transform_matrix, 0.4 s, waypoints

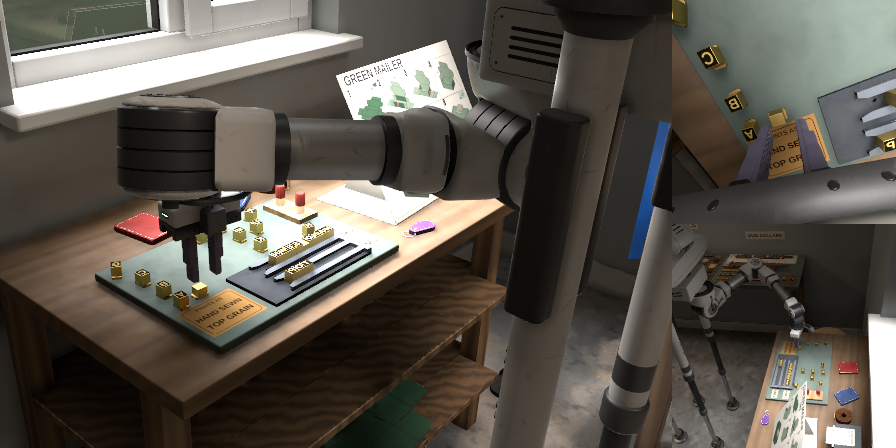R 679 90 65, 0 -1 -100, -11 -99 1, 28. Base. Camera -117 678 618, 60 -67 -44, -73 -68 3
matrix: 0.994 -0.106 -0.001 0.679 -0.106 -0.994 -0.009 0.090 0.000 0.009 -1.000 0.065; gripper: 0.028
base: 0.000 0.000 0.000

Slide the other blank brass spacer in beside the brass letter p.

matrix: 0.999 -0.036 0.004 0.683 -0.036 -0.999 0.002 0.096 0.004 -0.002 -1.000 0.065
